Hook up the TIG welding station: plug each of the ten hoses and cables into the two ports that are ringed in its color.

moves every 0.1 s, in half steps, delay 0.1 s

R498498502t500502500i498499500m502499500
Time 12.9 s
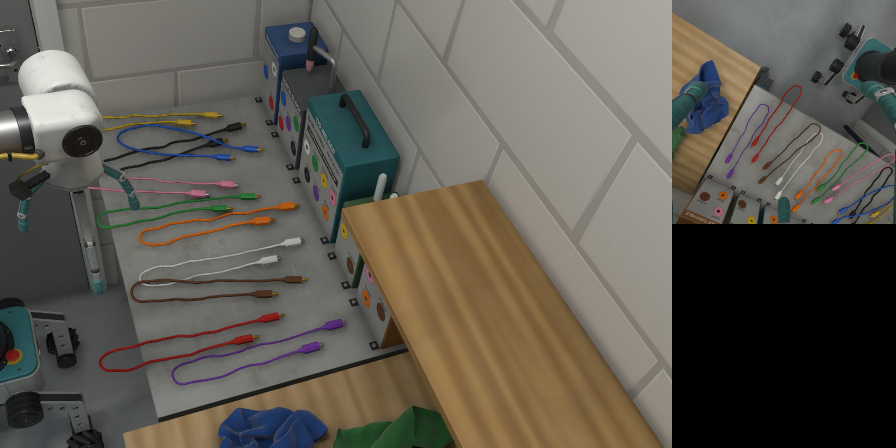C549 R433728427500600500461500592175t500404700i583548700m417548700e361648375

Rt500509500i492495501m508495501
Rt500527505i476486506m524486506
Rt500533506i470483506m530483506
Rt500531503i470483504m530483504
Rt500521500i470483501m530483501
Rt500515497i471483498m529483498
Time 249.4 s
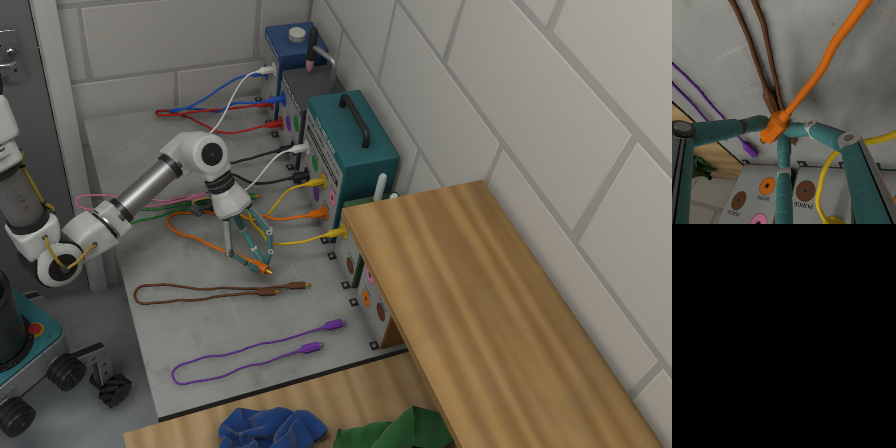C549 R499826498548583472549500587008t500476698i503502701m497502700e398794467

R422410404499462502500
R432416400499460504500
R450436408499458504500
R469456422499454504500
R487474433499452504500
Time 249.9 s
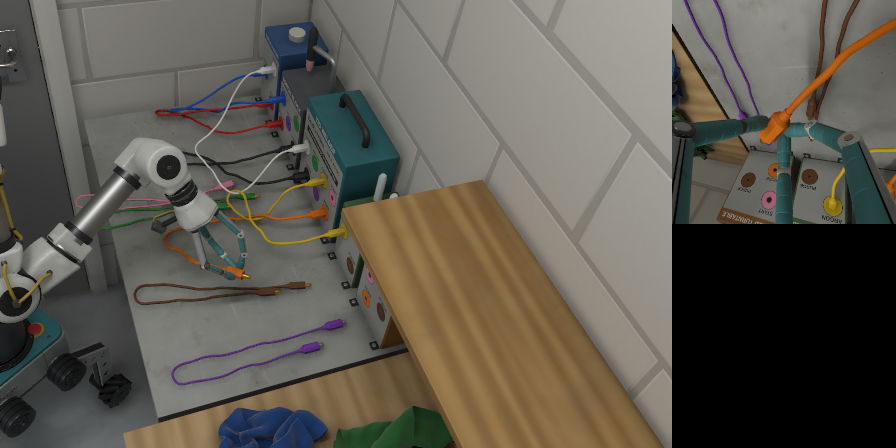C549 R486811481552584487524501597008t500476697i503502701m497502700e385790442

R496482438499450504500
R504488439499450504500
R508490438501450502500
R515494442501450502500
R520498448501450502500
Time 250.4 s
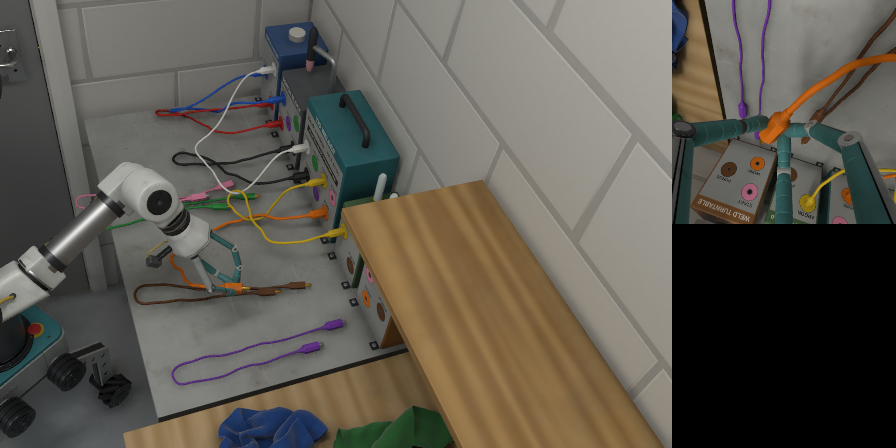C549 R487809469551586504490501600008t500476697i503502701m497502700e377780423

R526502454499450502500
R539506462499454502500
R566518480499468502500
R598530502e589490502
R620540526e611508527
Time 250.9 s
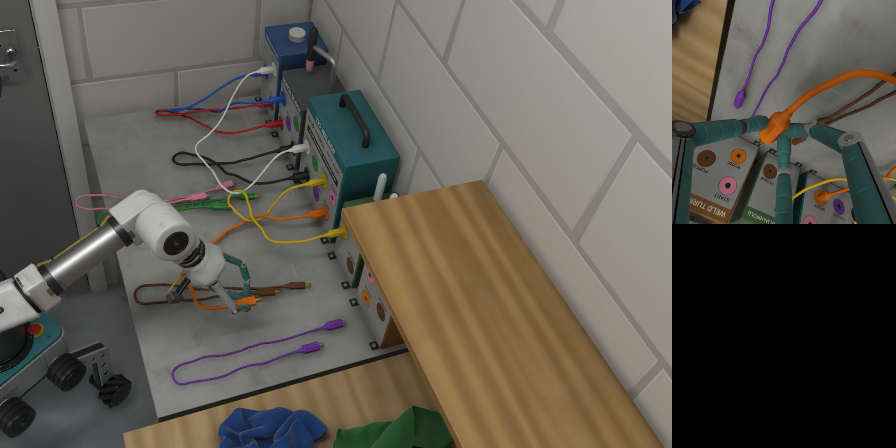C549 R494811462546587519462500592008t500476697i503502701m497502700e379769410

R628546541
R629546549
R629546551
R629544551
R627544551
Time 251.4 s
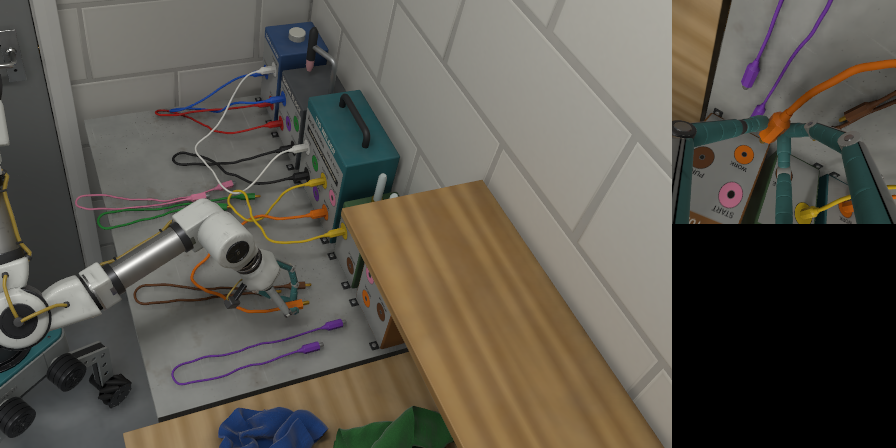C549 R520821470545587520460500592008t500476697i503502701m497502700e401770417

R621542549e611492569
R612536544e601490572
R593526536
R573516528
R545508518
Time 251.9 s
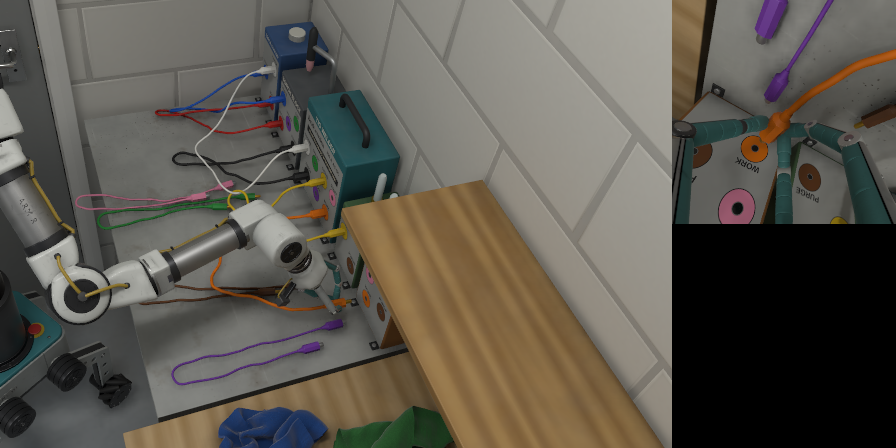C549 R543829479545587520460500592008t500476697i503502701m497502700e422768430

hold
hold
hold
hold
hold
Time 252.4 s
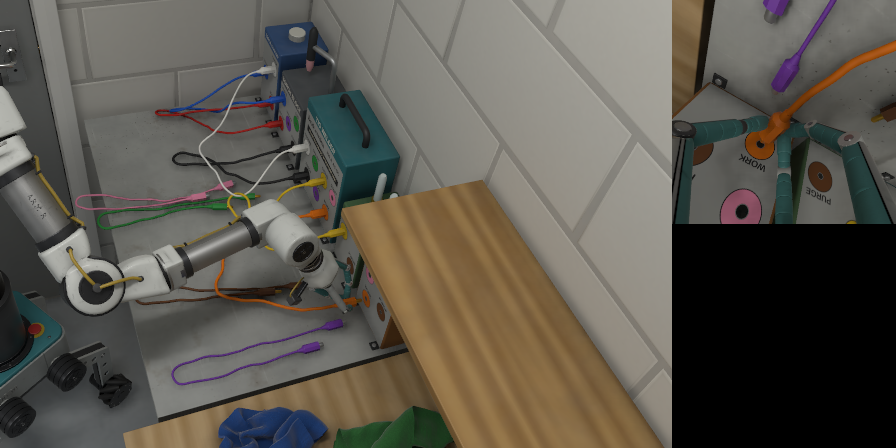C549 R547830481546587519460500592008t500476697i503502701m497502700e427767434

hold
hold
R496496501
hold
hold
R498496501
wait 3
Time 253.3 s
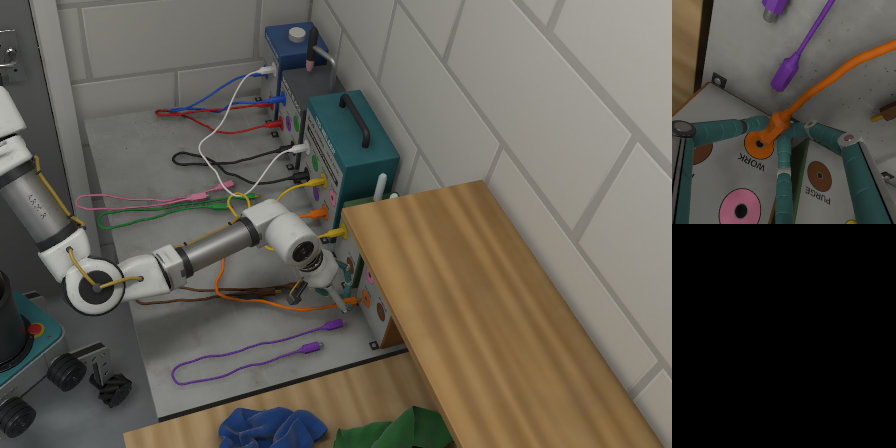C549 R547830481546587519460500592008t500476697i503502701m497502700e427767434

R504498501501494498500
R511500503501490498500
R517498505
R517498505
R513496506
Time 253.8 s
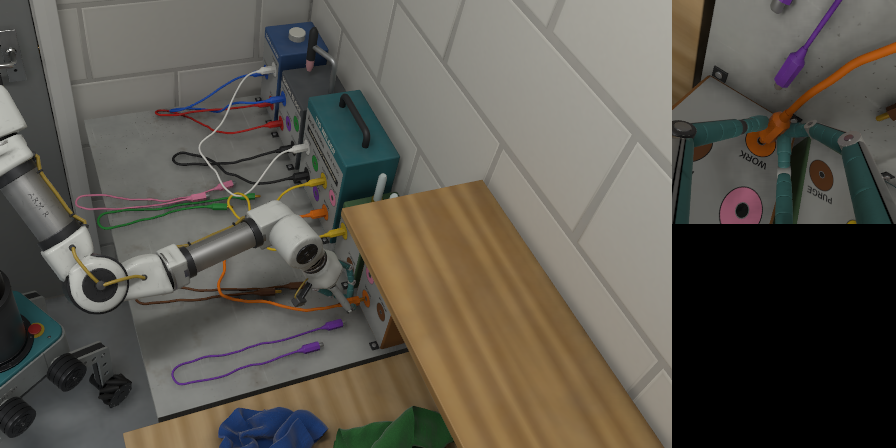C549 R550830482546586521457500590008t500476697i503502701m497502700e429766434

R509496505
hold
hold
R502496501
hold
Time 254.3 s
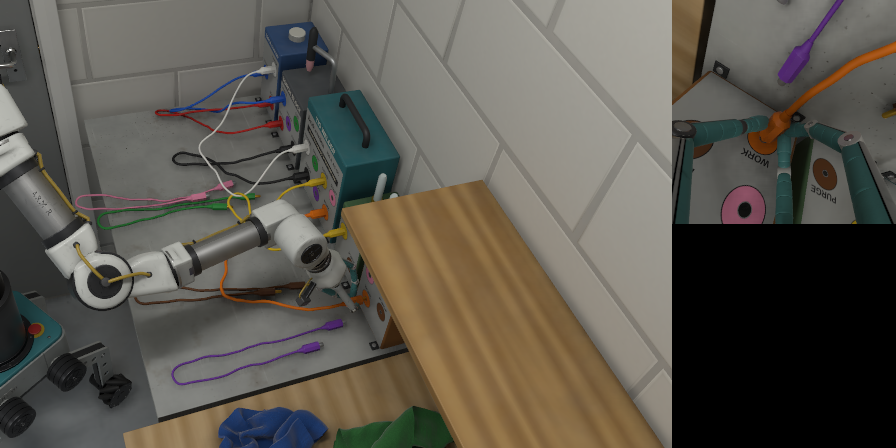C549 R551830482545587521457500590008t500476697i503502701m497502700e431765436

hold
hold
R507496504t500544481i443467454m555468455
R512494508501498498500t500547479i441466450m557467452
R518494510501498496500m557466451
R522494511t500546479i441465449
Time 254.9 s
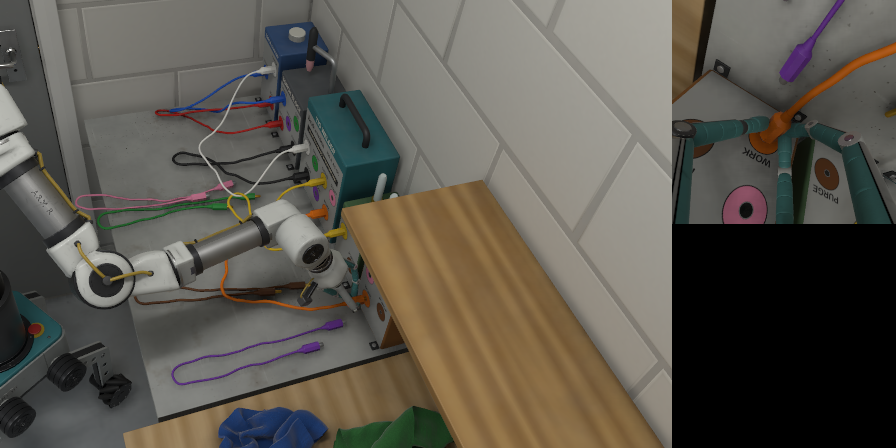C549 R552830483545586522456500590008t500477697i503503701m497503700e432765436

R521492513
R523490513
hold
hold
R512492510503498497500
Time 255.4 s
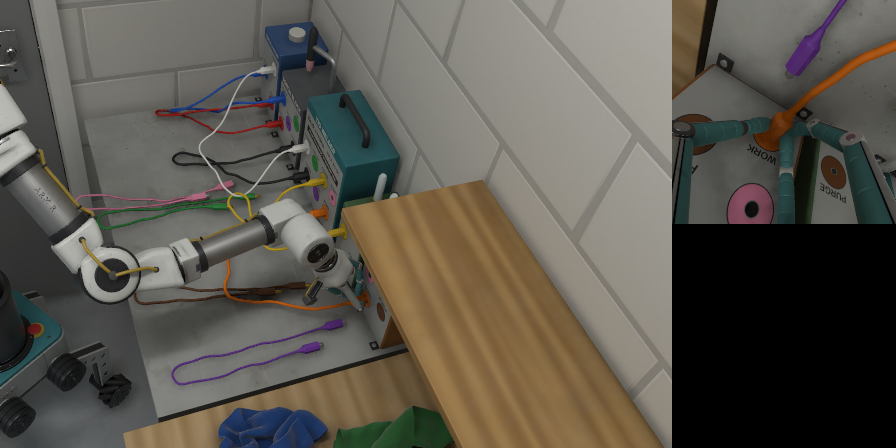C549 R554830483546586521457501590008t500478696i505503701m499504700e434764438

hold
hold
hold
R503494509
R496494505
R493496504
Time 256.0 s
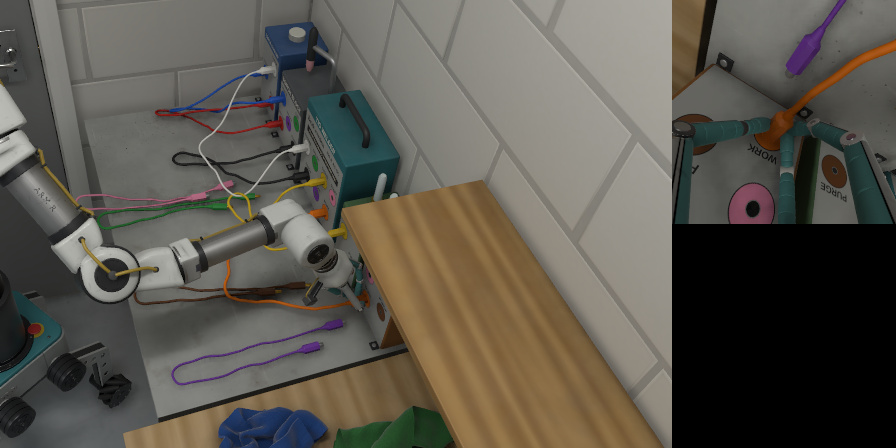C549 R554830483546586522457500590009t500478696i505503701m500504699e434764438

R489496503
R489496503
hold
hold
hold
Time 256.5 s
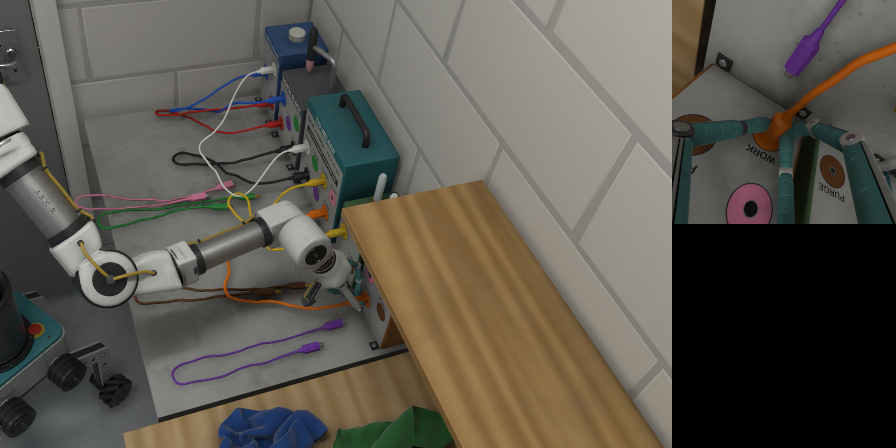C549 R554830483547586523456500590008t500477696i504503701m499503700e432765437

R491496503500500500500t500515494i463478476m531479479
Rt500481500i503501499m494501500
Rt500479500i503502499
Rt500477500
R497496497t500495502
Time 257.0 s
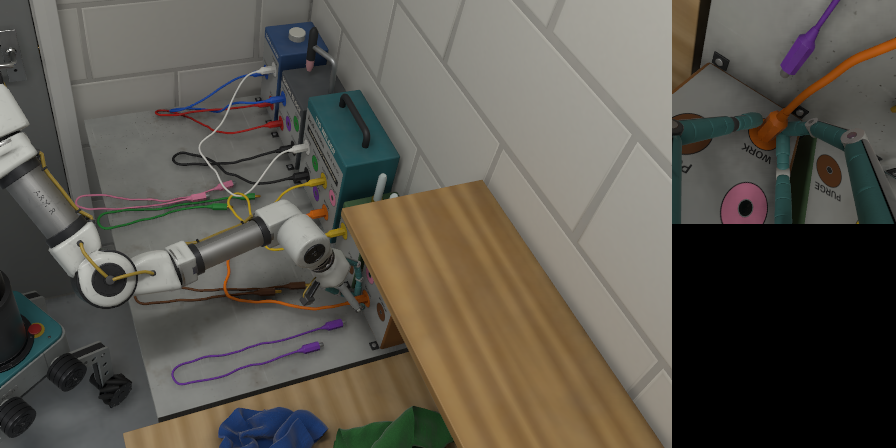C549 R553831484547586522456500590021t500462696i506502699m494502699e432765437

Rt500506503
Rt500510503
hold
hold
hold
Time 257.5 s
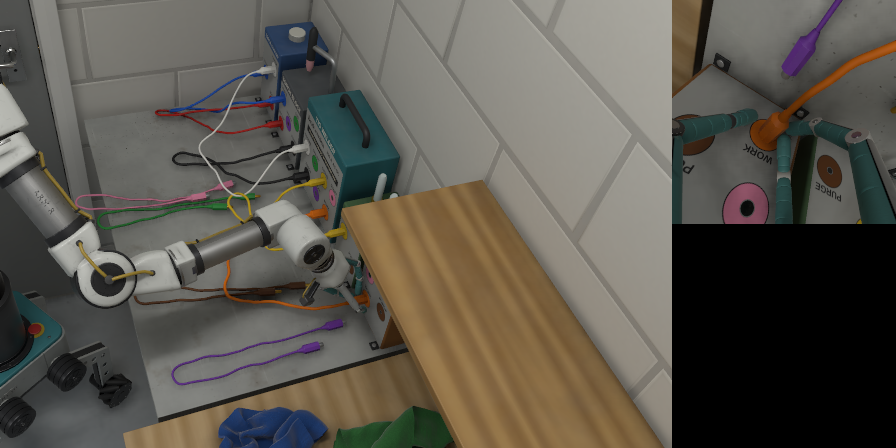C549 R553831484547586523456500590024t500462699i507504700m493504700e432765437

R493478502
R487458500
R474442488501502498500
R458442473501504498500
R438458450501506496500e442514451
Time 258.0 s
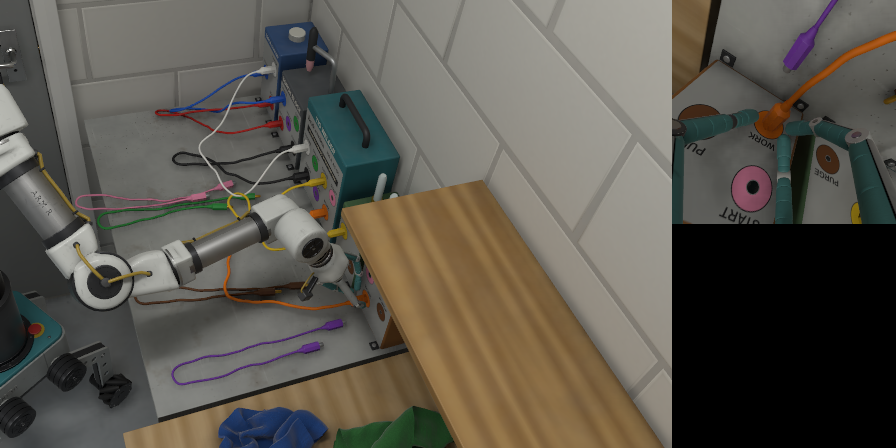C549 R551825483547585522457500590023t500462699i507504700m493504700e431764435

R422480433502508494500e419526449
R421514430502510494500
R433540438502510494500
R454554459503510497500
R473552477
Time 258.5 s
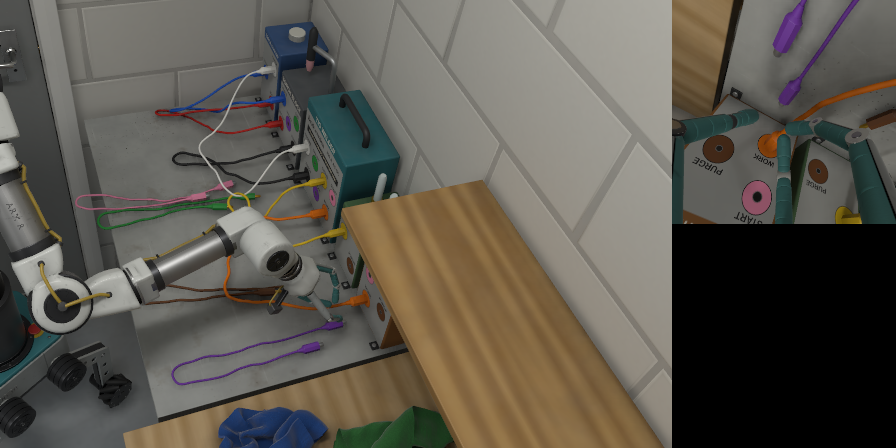C549 R539825471551583521462500592023t500462699i507504700m493504700e416769426

R488534490501504498500
hold
R496506499
hold
hold
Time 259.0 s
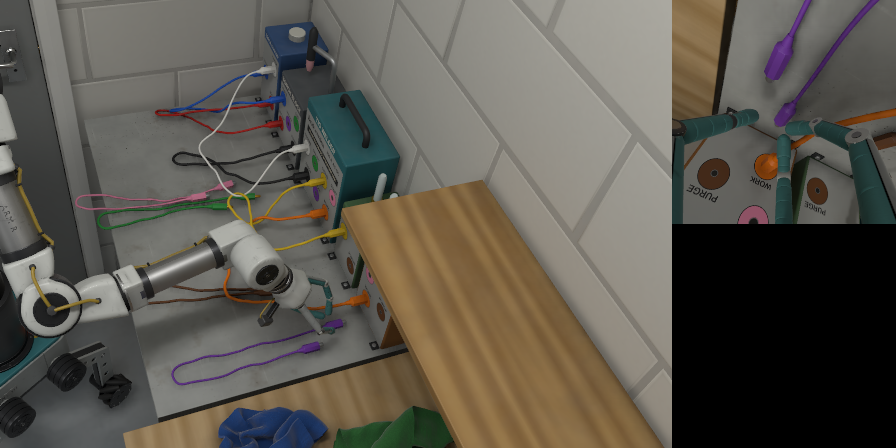C549 R537831469552583520464500593023t500462699i507504700m493504700e411772425

hold
R498514501
R499530502500498500500
R503534509
R509524519
R512512531
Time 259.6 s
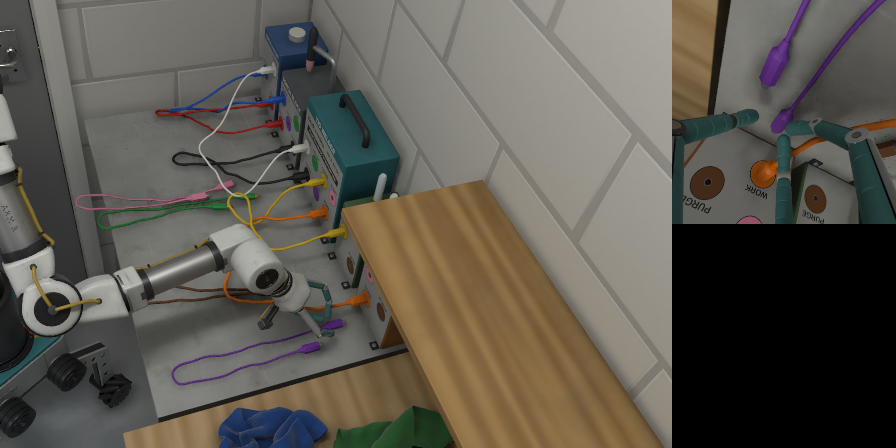C549 R537835470552583520464500593023t500462699i507504700m493504700e411773426

R515504534
R512506529
R509512519
R505522512
R502528507e505510518
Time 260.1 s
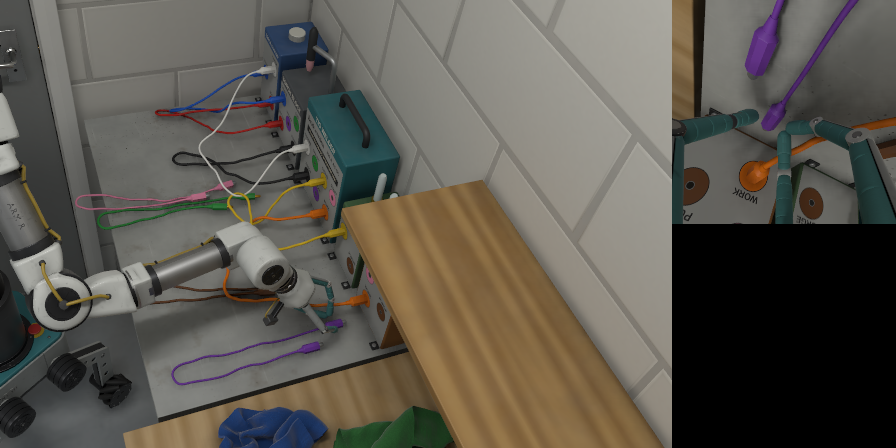C549 R539838474552583520463500593020t500462699i508504700m498502698e414774430

R501524504e504508516
Re503506511
hold
hold
hold
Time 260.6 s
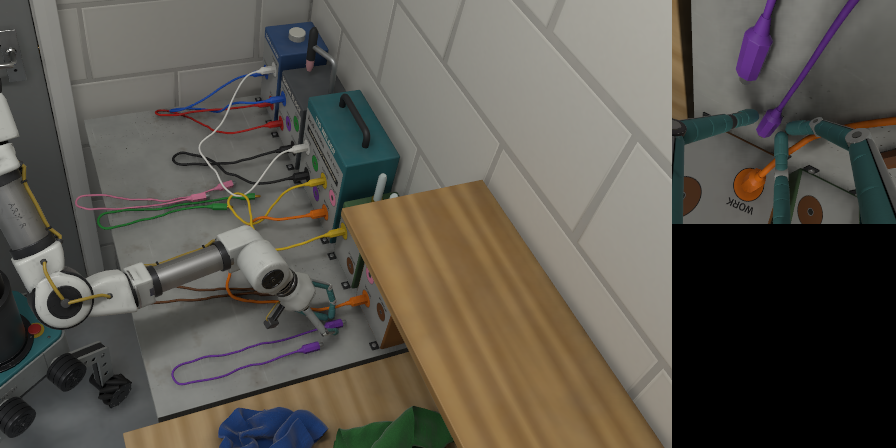C549 R540841475553583521463500593022t500462699i508504700m494500698e414775432

R499506504497498511500
R501506504492498520500
R505504506489498528500
R505506506489498530500
R501506504491498524500
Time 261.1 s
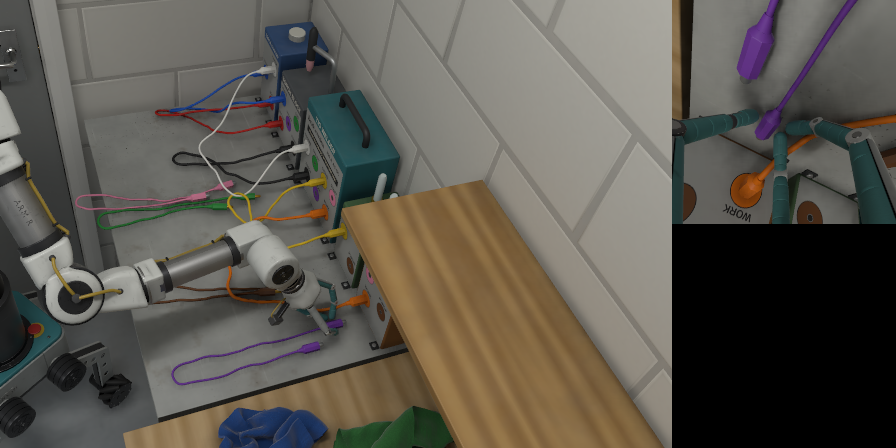C549 R540841475545588518463500593022t500462699i508504700m494499698e419773432

hold
R497508503
hold
hold
R498510499497500503500
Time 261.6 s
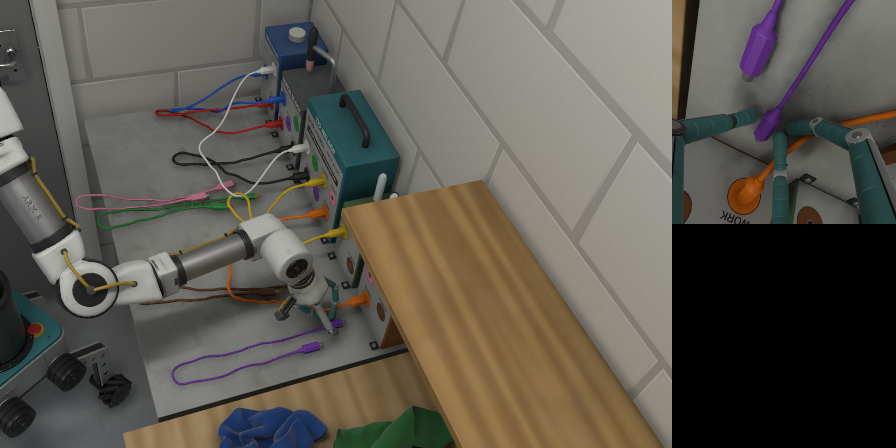C549 R540841475538591516462499593022t500462699i508504700m494498698e425769434

R499510496
R500510494496500505500
R500510492
hold
hold
hold
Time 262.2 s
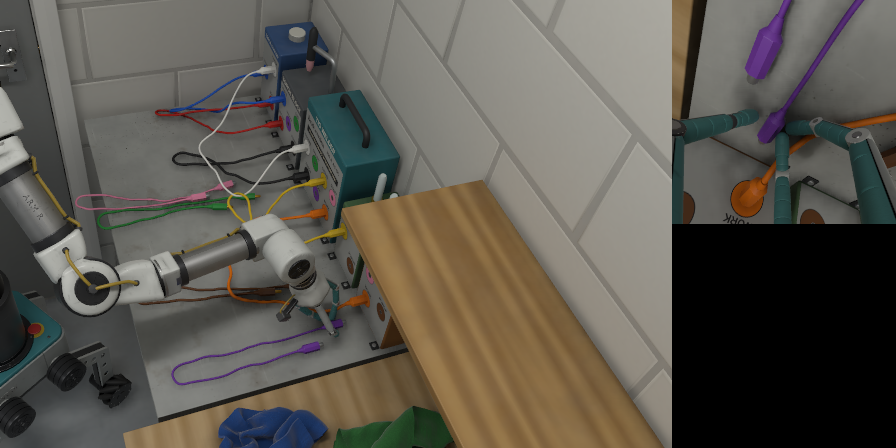C549 R540841474537592515462500593022t500462699i508504700m494501698e426768434

hold
Rt500513501
Rt500517501
Rt500518501
Rt500519499m498503502
Rt500521497m496503503
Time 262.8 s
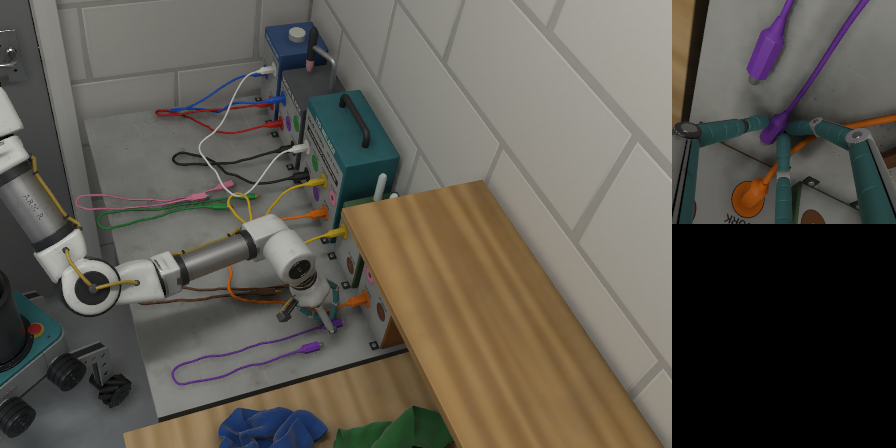C549 R540841474537592515462500593014t500476701i508505700m494503698e426768434

Rt500520496i500497499m495502503
Ri500492499m494499504
Ri500486497m493495503
Ri499482496m493491502
Ri499478495m492488501
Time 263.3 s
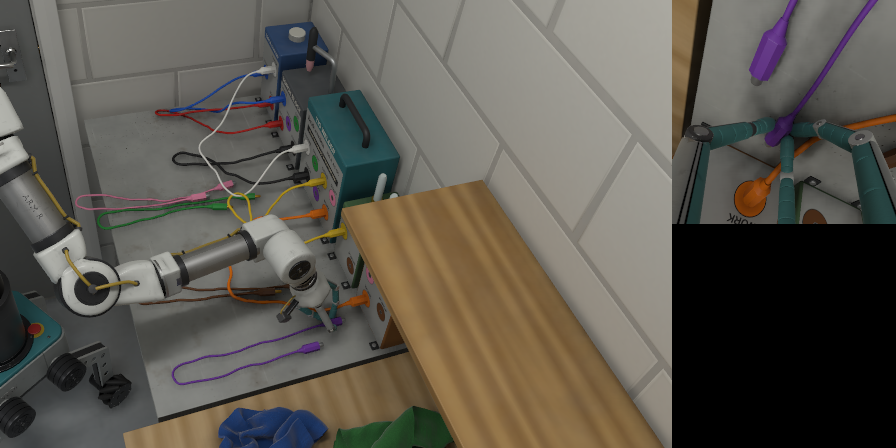C549 R540841473537592515462500593014t500483702i508509700m493508701e426768434

R497514503
hold
hold
R498508499497502503500i498499500m498499499
R498502499i498499499m497499498
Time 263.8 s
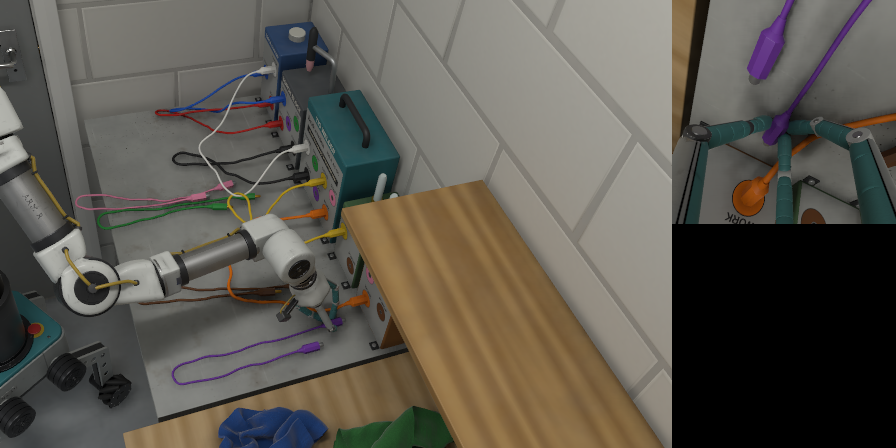C549 R540841474537592515462500593013t500479703i508505700m493505700e426768434

R498494499i497497499m497498498
R498486501i497491497m496494498
R497486503i497486497m495490500
Ri497481495m493486501
hold
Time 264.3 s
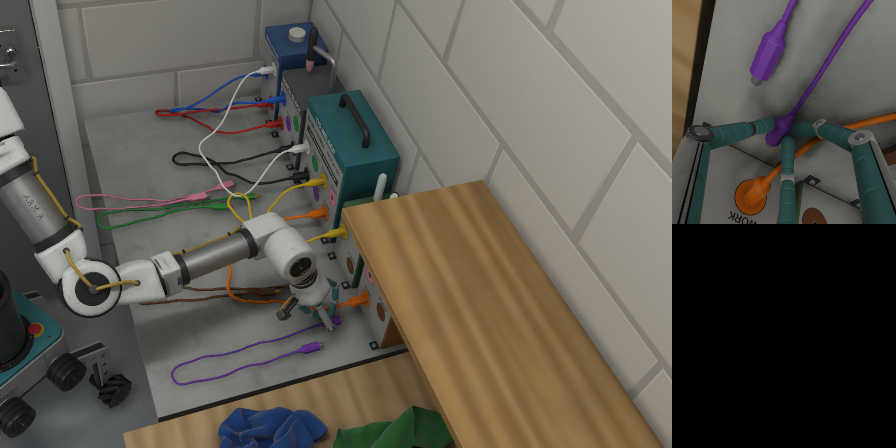C549 R540840473536592514463500593013t500482702i508508700m495508698e426768433

hold
Ri498498500m496497502
R502496501i496498499m492496503
Rt500512496i496497498m499496500
R502484501501500498500t500524491i479484490m516485492
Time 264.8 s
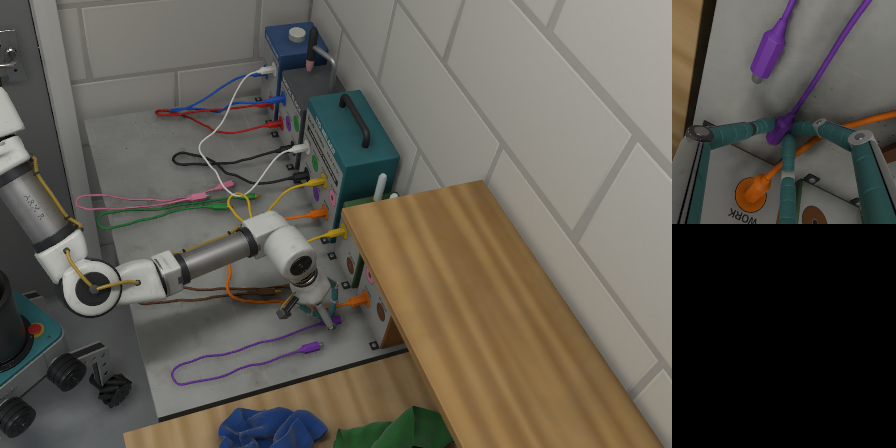C549 R540839473536592514463501593013t500483702i509510701m496509700e426768433

R504468501503500497500t500536484i465475479m530476481
R502466501t500542480i458471473m536472475
R501474502
Rm529472478
hold
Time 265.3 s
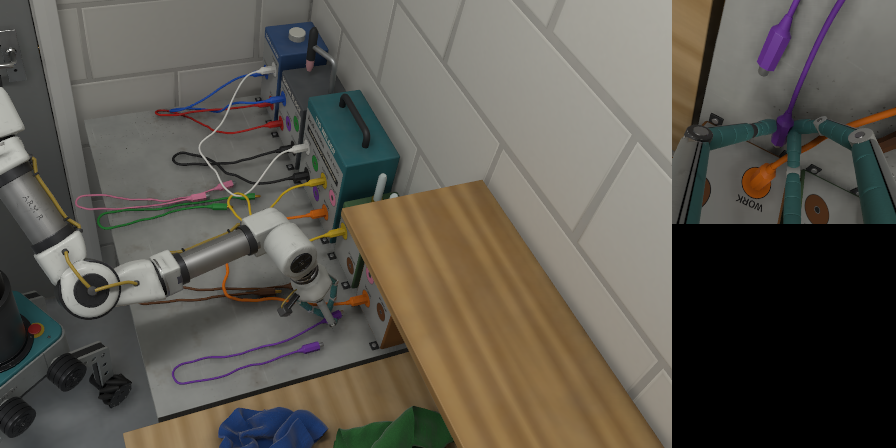C549 R541836473537592515463500593013t500486700i512508701m507509696e426767432

hold
hold
hold
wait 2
R492492498501508498500
R489488495499516496500
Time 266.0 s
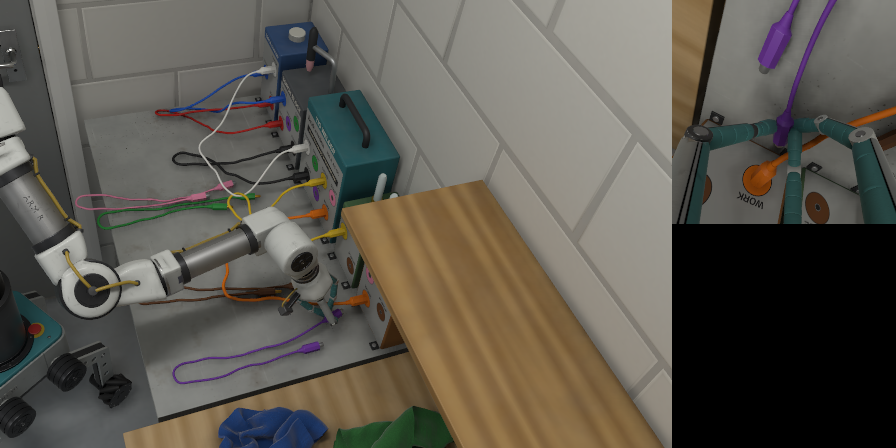C549 R541835473537592515463500593014t500486700i513508701m508509695e426767432

R484478489500526494500
R486470485500534494500
R484466483500542494500e480526517
R488468484498544491500
R488486484498542493500
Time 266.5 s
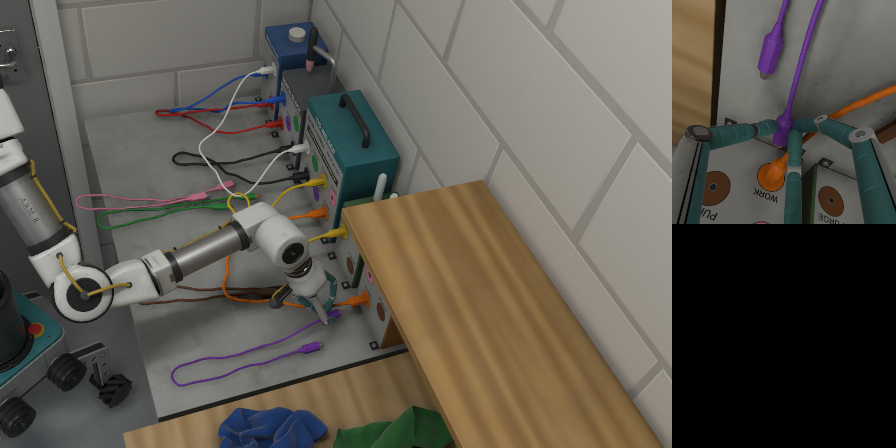C549 R539831471542590508479501598014t500487700i513508701m508510695e422770432

R490508484498534493500
R493534489499524496500
R495552494
R497554497
R496548499
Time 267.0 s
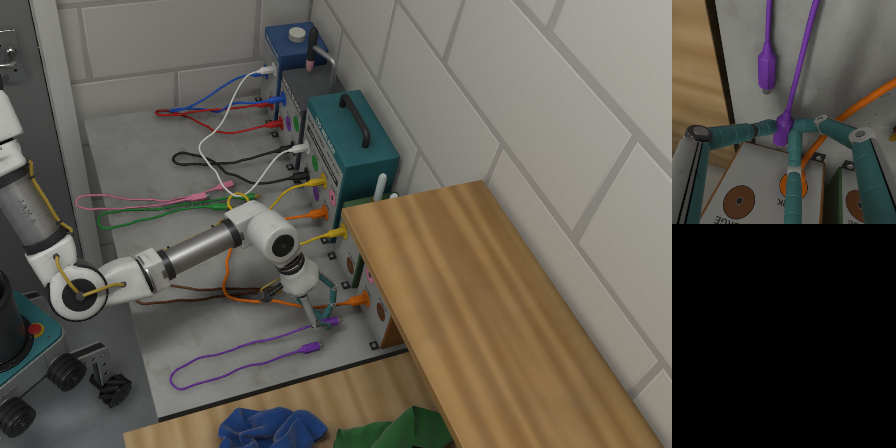C549 R538834468546589498501502600014t500487700i513508701m508510695e419775437

R496530499
hold
hold
hold
hold
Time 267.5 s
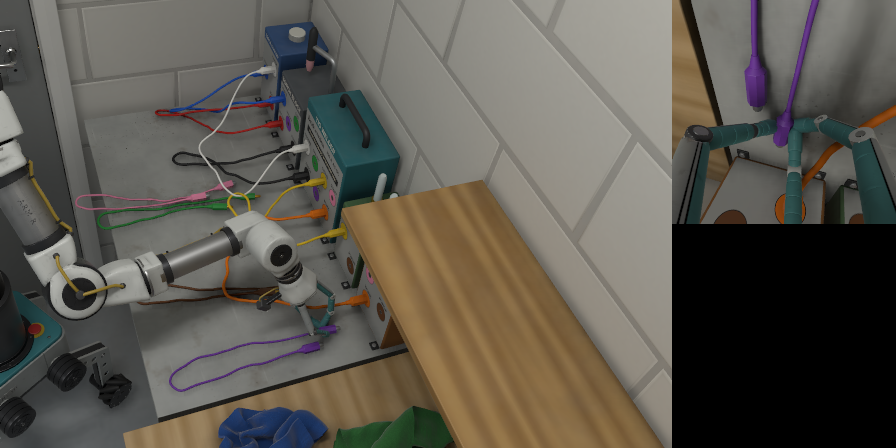C549 R538840468546589497502502600014t500487700i513508701m508510695e418777438

hold
Rt500496499i497498498m484495504
Rt500491498i499499499
Rt500493497
Rt500492498m488496503
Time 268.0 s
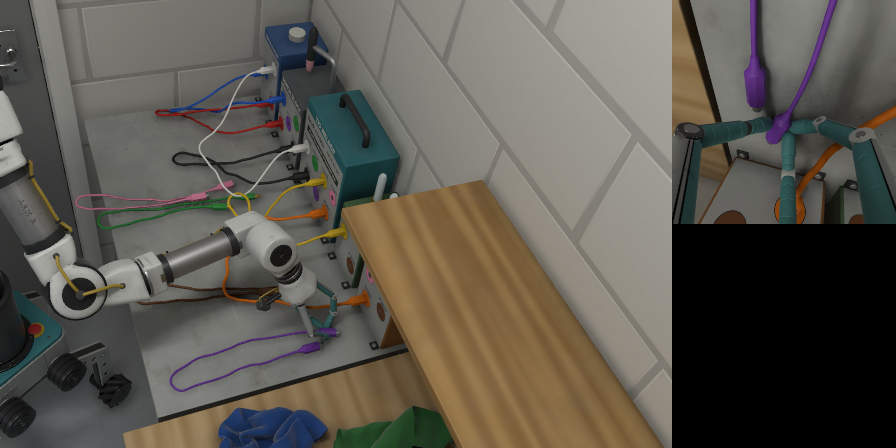C549 R538841468546589497502502600015t500478699i511507700m496506699e418777438

Rt500487500
Rt500486502m499499501
Rt500494502m504501499
Rt500500501
hold
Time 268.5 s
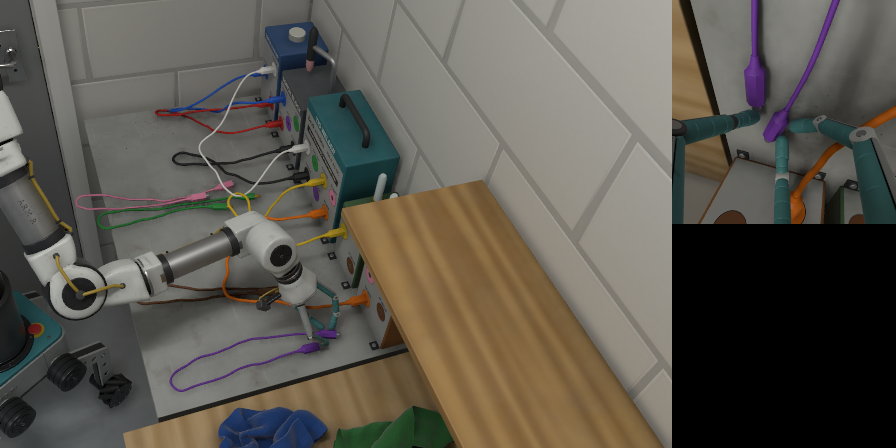C549 R538840468546589497502502600026t500464699i512507700m491504700e418777438

Rt500501500
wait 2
R498488501501494498500t500501500
R498480501502486494500
R496468501503478490500
R494458500503470489500
R496452499504466487500
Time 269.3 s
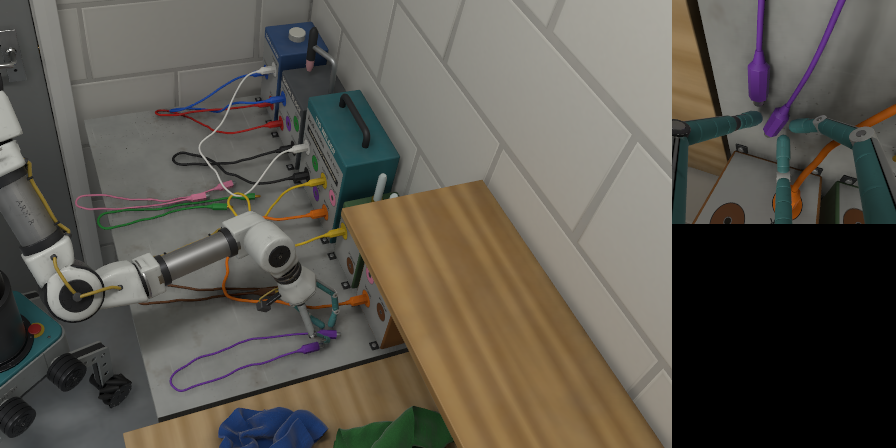C549 R538839468548588501496501600024t500467699i512507700m492504699e417776435

R496452501504466487500
R498460501503470489500
R498468501502478492500
R498478501502486494500
hold
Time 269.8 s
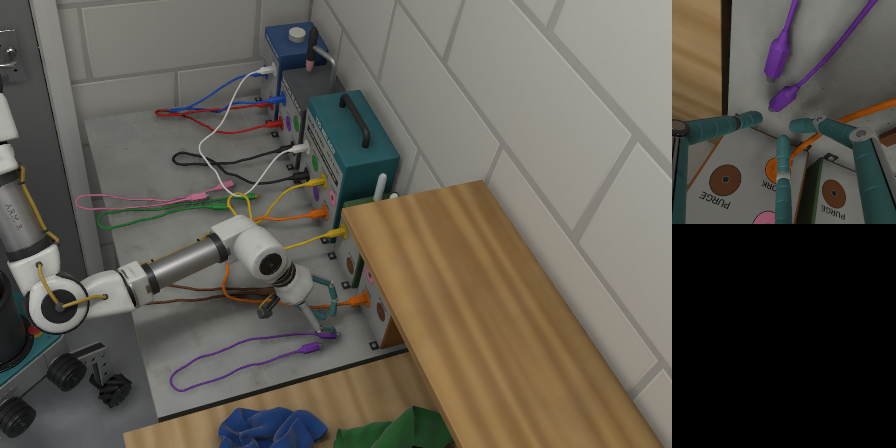C549 R539830469554583513475500597024t500467699i512507700m492504699e413772427

hold
hold
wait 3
R496498499
R498500499
hold
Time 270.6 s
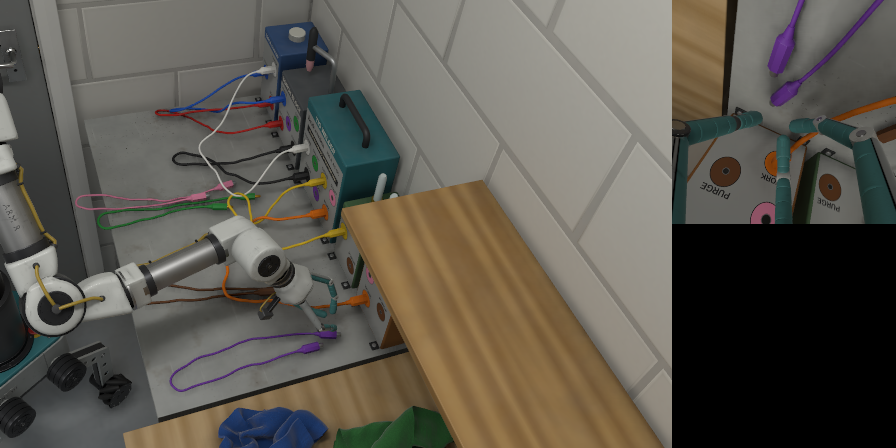C549 R538829469554583515473500596024t500467699i512507700m492504699e413771425

R498498499
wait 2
Ri504502499m490507500
hold
Rm491506500
Rm496502500
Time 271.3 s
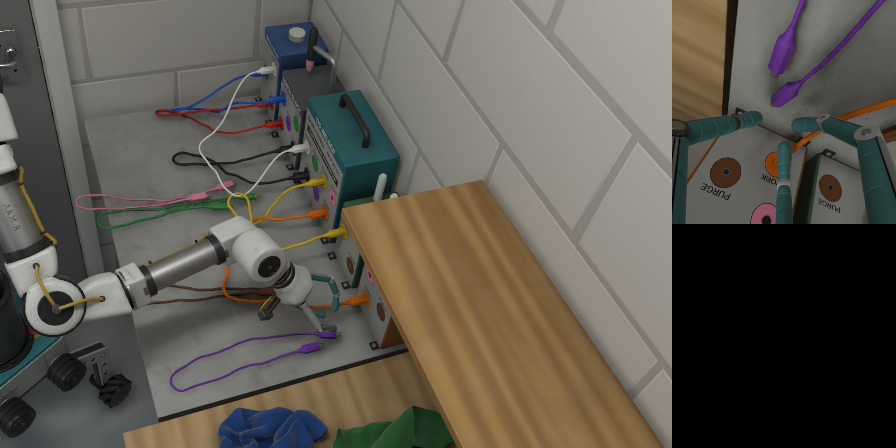C549 R539829469554583515473500596034t500467699i515508699m483510699e413771425

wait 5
Ri492496500m510494500
hold
Rm510494500
hold
Rm502499500
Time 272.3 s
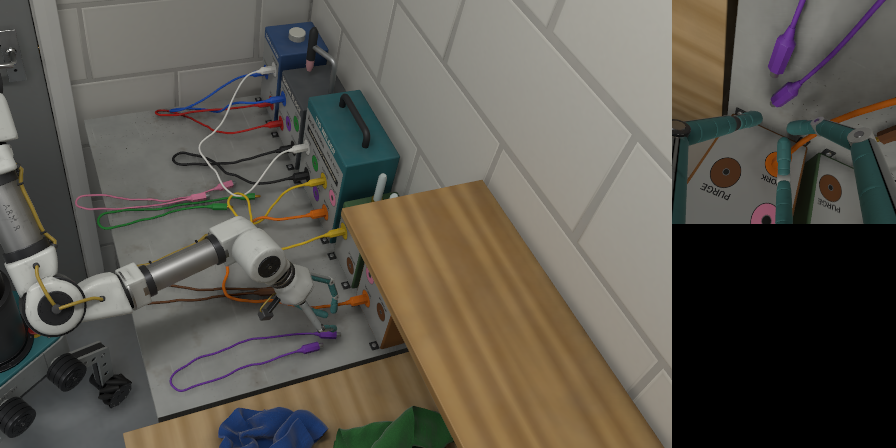C549 R539829469554583515473500596023t500467699i508505699m491505700e413771425

hold
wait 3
R493502502499506502500
R491506503501514502500
R490508505501518502500
R490506505500518500500e496522528
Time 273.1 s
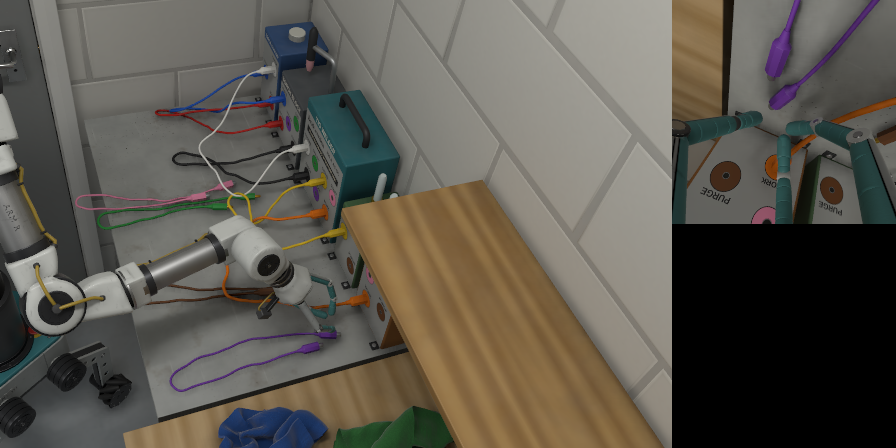C549 R538830469554583513476500597021t500467699i508505699m492504700e413772426

Re497518522
hold
hold
R498498499500502500500
hold
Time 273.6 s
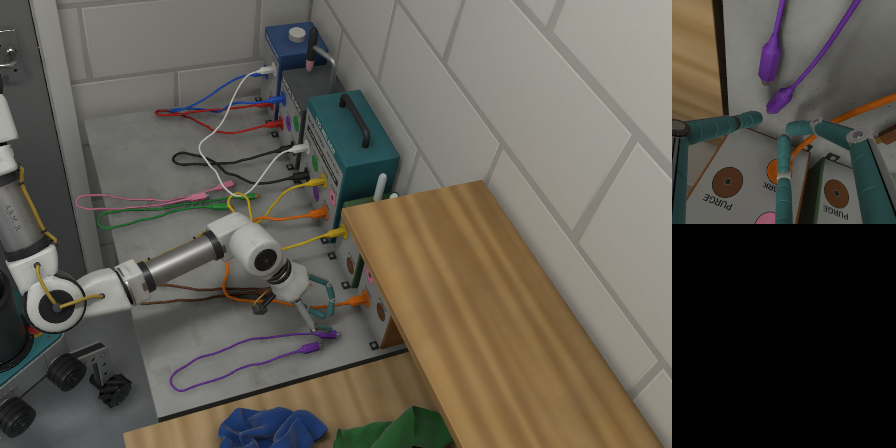C549 R537831469555583510483500599021t500467699i508505699m492504700e411775429

hold
R498514501
R497530503
R496542505
R496542505
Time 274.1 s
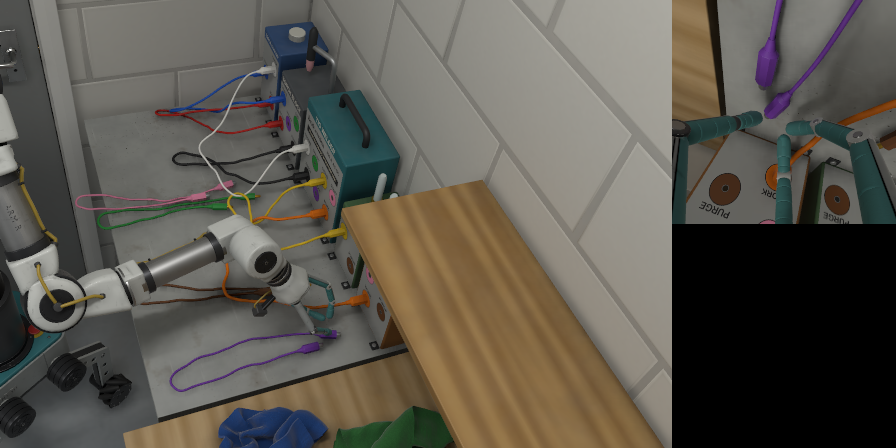C549 R537834469555583509483500599021t500467699i508505699m492504700e411776430

R495540503
R496534501
R496524501
hold
hold
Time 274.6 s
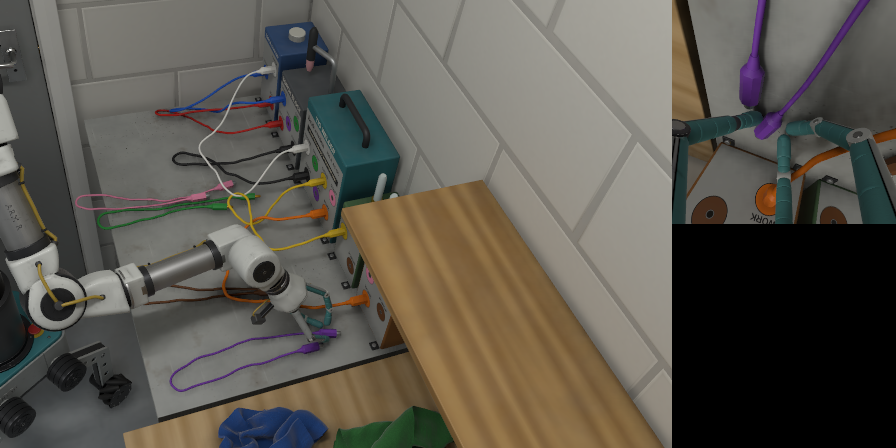C549 R537842470555583509483500599021t500467699i508505699m492504700e410777432

hold
Ri501500501
R498498499i502500502
Ri503500502
Ri504500502
R499500498t500504500i496497500m504497500
R500500494500498500500
R502498492500496500500t500504501m505497500
R503496490498494499500t500504500
